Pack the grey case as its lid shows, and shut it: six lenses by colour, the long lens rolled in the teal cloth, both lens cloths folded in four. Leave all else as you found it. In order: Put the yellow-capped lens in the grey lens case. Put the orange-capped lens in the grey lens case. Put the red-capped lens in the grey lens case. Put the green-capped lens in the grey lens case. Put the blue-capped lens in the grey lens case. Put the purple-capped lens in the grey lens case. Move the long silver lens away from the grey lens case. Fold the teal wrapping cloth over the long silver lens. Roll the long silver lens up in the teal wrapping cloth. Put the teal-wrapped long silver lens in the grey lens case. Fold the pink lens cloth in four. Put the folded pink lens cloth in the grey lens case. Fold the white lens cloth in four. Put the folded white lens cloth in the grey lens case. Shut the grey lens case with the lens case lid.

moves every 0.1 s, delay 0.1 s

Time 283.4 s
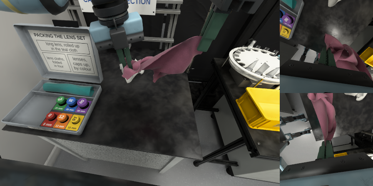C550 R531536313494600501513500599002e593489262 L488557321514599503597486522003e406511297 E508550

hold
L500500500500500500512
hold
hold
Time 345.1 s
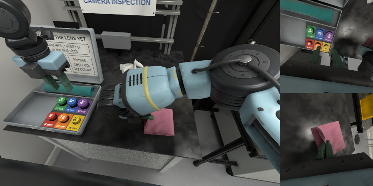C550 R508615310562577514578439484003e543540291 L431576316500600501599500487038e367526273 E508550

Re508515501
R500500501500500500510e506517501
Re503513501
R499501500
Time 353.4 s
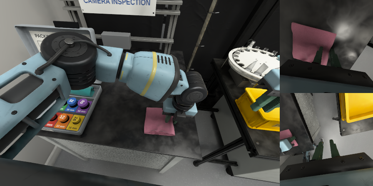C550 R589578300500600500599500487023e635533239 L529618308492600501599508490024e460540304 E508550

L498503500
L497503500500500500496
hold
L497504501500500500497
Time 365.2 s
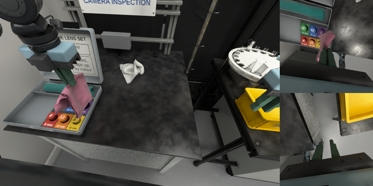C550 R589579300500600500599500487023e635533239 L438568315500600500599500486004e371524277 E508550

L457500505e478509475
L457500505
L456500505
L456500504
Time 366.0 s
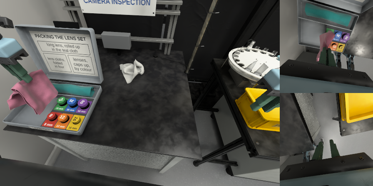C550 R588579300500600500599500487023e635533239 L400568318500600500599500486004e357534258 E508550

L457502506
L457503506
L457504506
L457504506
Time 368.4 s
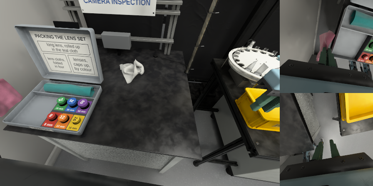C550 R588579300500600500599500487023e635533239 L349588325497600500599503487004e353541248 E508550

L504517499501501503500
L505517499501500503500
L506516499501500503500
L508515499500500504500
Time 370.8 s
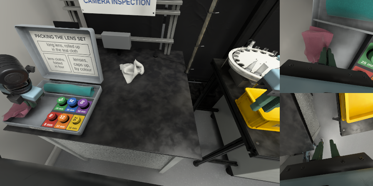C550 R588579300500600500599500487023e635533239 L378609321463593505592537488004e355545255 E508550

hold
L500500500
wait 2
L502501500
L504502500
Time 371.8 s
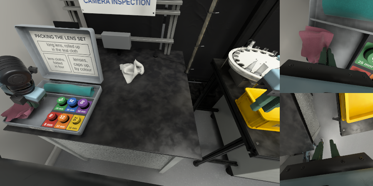C550 R589579300500600500599500487023e635533239 L381610321463593505592537488004e356544257 E508550

L509504500
L509503500
L509503499
L509503499
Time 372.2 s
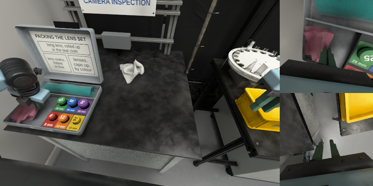C550 R589579300500600500599500487023e635533239 L385612321463593505592537488004e357544260 E508550

L509503499
L509503499
L509503499
L508502499
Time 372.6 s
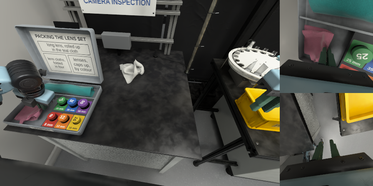C550 R589579300500600500599500487023e635533239 L389613320463593505592537488004e358545262 E508550

L506502500
L504501500
hold
hold
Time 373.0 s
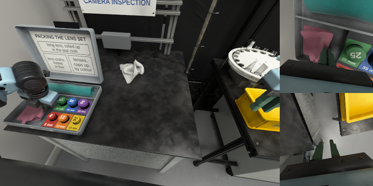C550 R588579300500600500599500487023e635533239 L391614320463593505592537488004e359545263 E508550

hold
L499500500500499501508
L499500500499499501520
L499500500
L498499500500500500500
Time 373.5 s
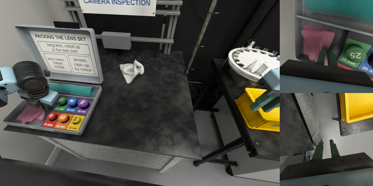C550 R588579300500600500599500487023e635533239 L391614320462593504592538488023e359545264 E508550

hold
L498498500
hold
hold
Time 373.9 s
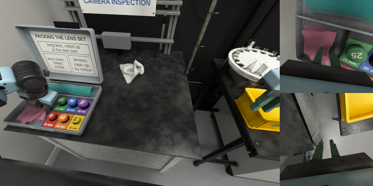C550 R588579300500600500599500487023e635533239 L390613320462592505592538489024e359545263 E508550

hold
L501496501500500499500
L502492501500500498500
L502488500500500496500
L502486499499501495500
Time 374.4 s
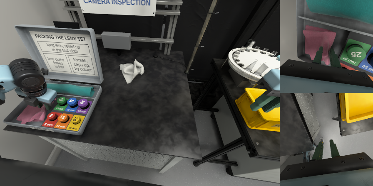C550 R589579300500600500599500487023e635533239 L391611320464593505593536488024e358544262 E508550

L501484500499501494500
L499483501499500493500
L498484500499500493500
L498484500499500492500
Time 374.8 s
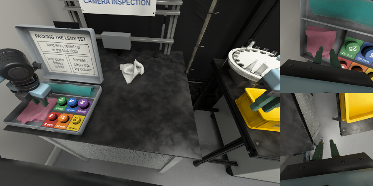C550 R588579300500600500599500487023e635533239 L391604320473596504596527488024e356543258 E508550

L497485500499500492500
L497486501499500493500
L498490500499500495500
L499493500499500497500
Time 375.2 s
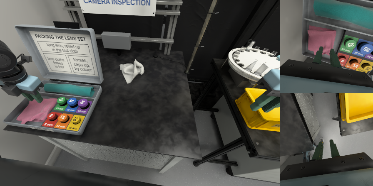C550 R589579300500600500599500487023e635533239 L390597321484599502598516487024e355542255 E508550

hold
L499499500500500499500
hold
L500500500
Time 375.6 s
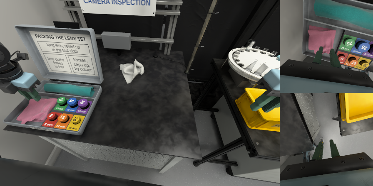C550 R588579300500600500599500487023e635533239 L389596320487599502598514487024e355542254 E508550

hold
hold
L498502499500500500497
L496504497500500499493
L493507494500500498500
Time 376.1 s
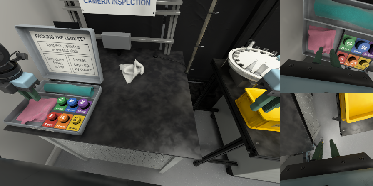C550 R588579300500600500599500487023e635533239 L389597320487599502598513487016e354542253 E508550

L491509493499500497496
L490510492499500496500
L491510493499500496496
L491510493500500497500
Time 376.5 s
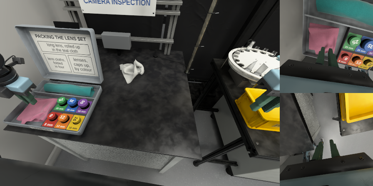C550 R588579300500600500599500487023e635533239 L385601317492600501599508487007e353543248 E508550

L490510493500500497500
L490510492499500496500
L491510492499500496493
L491510492500500497500
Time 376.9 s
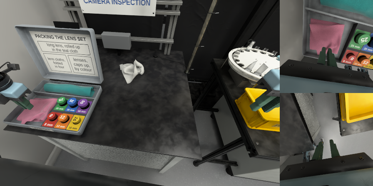C550 R589579300500600500599500487023e635533239 L381605314497600500599503487001e351544242 E508550

L491510493500500498500
L492510492
L493511493
L494512495
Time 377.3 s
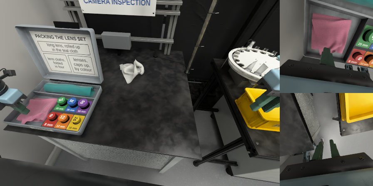C550 R589579300500600500599500487023e635533239 L378609310499600500599501487000e351544238 E508550

L497511497
L499508499
L500505500
hold
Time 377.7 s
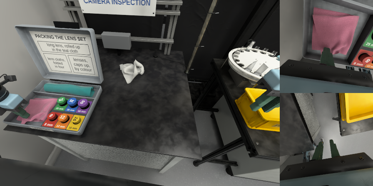C550 R589579300500600500599500487023e635533239 L376614309499600500599501487000e351545238 E508550

hold
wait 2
L500501500
hold
L500502500
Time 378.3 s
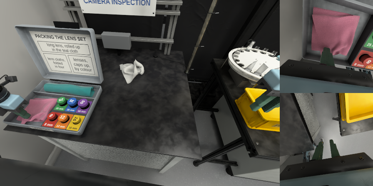C550 R589579300500600500599500487023e635533239 L376614309499600500599501487000e351545238 E508550

hold
L500501500
L499501501
L497502502
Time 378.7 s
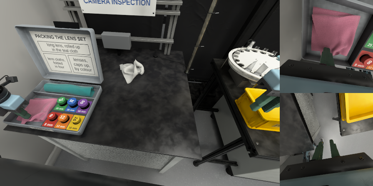C550 R588579300500600500599500487023e635533239 L376615309499600500599501487000e351545238 E508550

L496502503
L495501503
L495501503
L496501503
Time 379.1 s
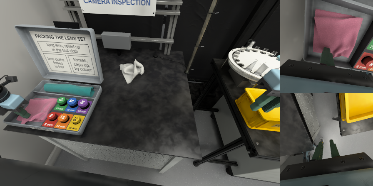C550 R588579300500600500599500487023e635533239 L374615311499600500599501487000e351545239 E508550

L496502503
L495502503
L495501502
L496501502
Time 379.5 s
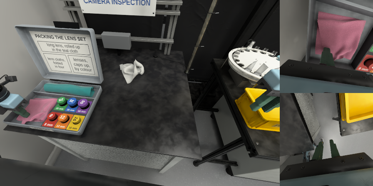C550 R588579300500600500599500487023e635533239 L372616312499600500599501487000e351545239 E508550

L496501503
L496501503
L496501503
L495501503
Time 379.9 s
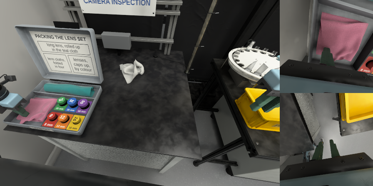C550 R588579300500600500599500487023e635533239 L370616313499600500599501487000e351545240 E508550

L496502503
hold
hold
hold
L500499500
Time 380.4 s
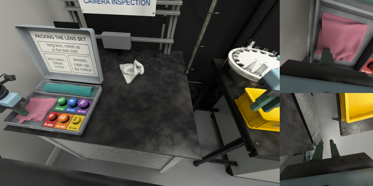C550 R588579300500600500599500487023e635533239 L369617314499600500599501487000e351545241 E508550

L500496500
L500492499
L501489499500500499510
L504489499501501499500
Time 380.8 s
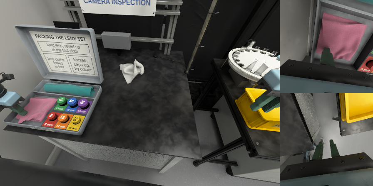C550 R589579300500600500599500487023e635533239 L370614313500600500599500487000e351544240 E508550

L506490498500503500524
L508492497500504500500
L510494498500505500512
L511496497500505500500
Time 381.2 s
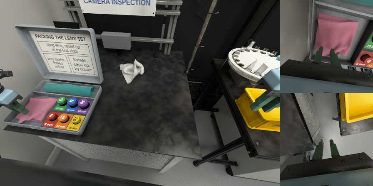C550 R589579300500600500599500487023e635533239 L373610313500600500598500481036e351544239 E508550

L511498497500505500510
L511500497500505500500
L511502497500505500509
L511503497500505500500
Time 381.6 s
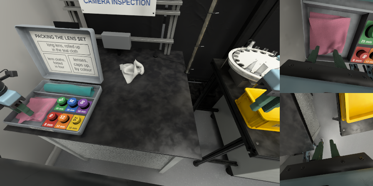C550 R589579300500600500599500487023e635533239 L378610311500600501597500474055e351544239 E508550

L510505498500504500500
L507507499
L503508500
L501506500
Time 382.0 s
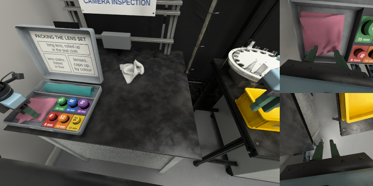C550 R588579300500600500599500487023e635533239 L381612311500600501596500471055e351544240 E508550

L500504500
L500502500
hold
hold
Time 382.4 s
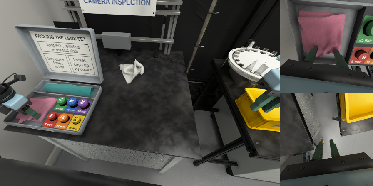C550 R588579300500600500599500487023e635533239 L381614311500600500596500471055e351544240 E508550

L500502500
L501504500499501500500
L501505500
L500505500
L500503500
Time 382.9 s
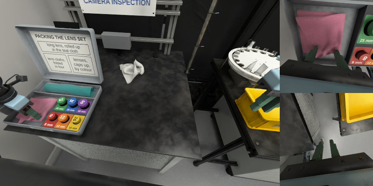C550 R588579300500600500599500487023e635533239 L381615311500600499595500470055e351545241 E508550

hold
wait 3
L500501500
L500502500
hold
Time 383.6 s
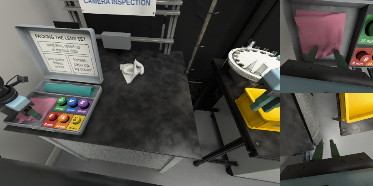C550 R588579300500600500599500487023e635533239 L381616311500600500595500470055e351545241 E508550

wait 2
L499502500
hold
L499502500500500500504
L499501500
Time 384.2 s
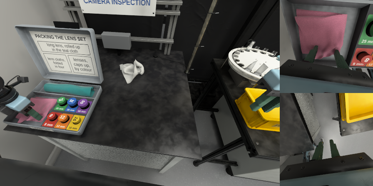C550 R588579300500600500599500487023e635533239 L381616311500600500595499470056e351545241 E508550

L498501500500500500507
L498501500
L498502501500500501503
L498502501
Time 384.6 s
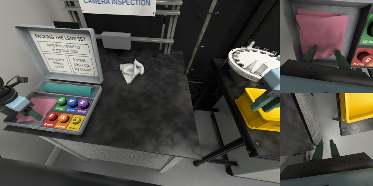C550 R588579300500600500599500487023e635533239 L380617311500600500595500470065e351545241 E508550

L497501501500500500504
L497502501
L497502501500500500504
hold
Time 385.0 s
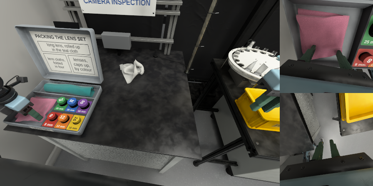C550 R588579300500600500599500487023e635533239 L379617311500600500595500470073e351545241 E508550

L498502501500500500504
L497502501
L497502501500500500504
L497502501
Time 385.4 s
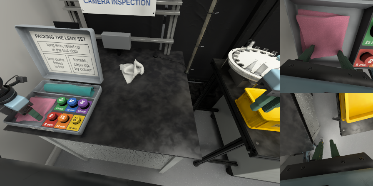C550 R588579300500600500599500487023e635533239 L379617312500600500595500470080e351545241 E508550

hold
hold
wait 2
L499496500
L499489500
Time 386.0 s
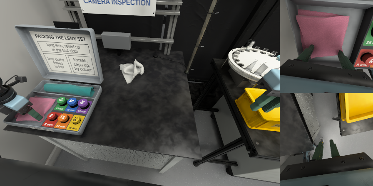C550 R588579300500600500599500487023e635533239 L378617312500600499595500470080e351545241 E508550

L501481501
L503475501501499500495
L504473503
L506474505500498500495
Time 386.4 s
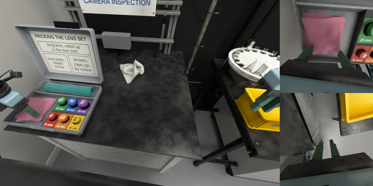C550 R588579300500600500599500487023e635533239 L379608312500600500596500471076e351544240 E508550

L509476507
L511476508500498500495
L512477509500497500500
L514479509500497500496
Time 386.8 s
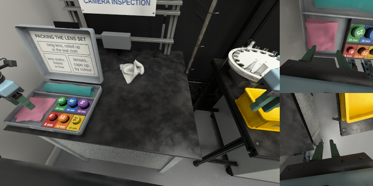C550 R589579300500600500599500487023e635533239 L383597315500600501596500473066e352543245 E508550

L516481510500497500500
L516484510500497500500
L512488507
L507493504500499500500
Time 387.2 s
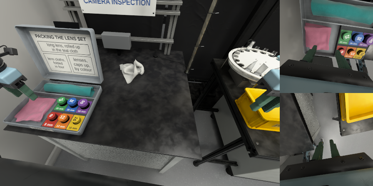C550 R588579300500600500599500487023e635533239 L389589319500600501598500478062e354542251 E508550

L503496502
L501499501
hold
hold
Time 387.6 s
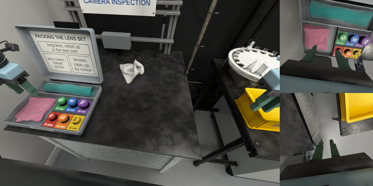C550 R588579300500600500599500487023e635533239 L391588320500600501598500478062e354542252 E508550

hold
L506499500499500500497
L514498499499501500500
L526497499500503500497
L535496499500505500493
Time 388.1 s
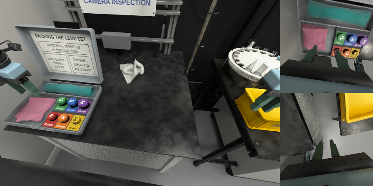C550 R589579300500600500599500487023e635533239 L395587320500600500597500477055e355542255 E508550

L541494499500506500500e509496522
L543494498500506500496e512494525
L544494498500505500500e514494526
L544494499500505500497
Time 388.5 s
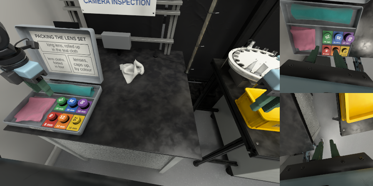C550 R588579300500600500599500487023e635533239 L412585319500600500595500469048e360540266 E508550

L544495500500506500500
L544497502499507500496
L543499505499508499500
L543502507500509499497
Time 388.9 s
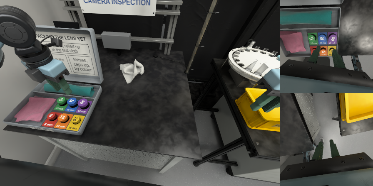C550 R588579300500600500599500487023e635533239 L432583320499600499592500460041e370539279 E508550

L543503508500510500500e530497530
L543503509500511500497e531496528
L543504510500511499500e532499526
L543505511500510499496e535500525
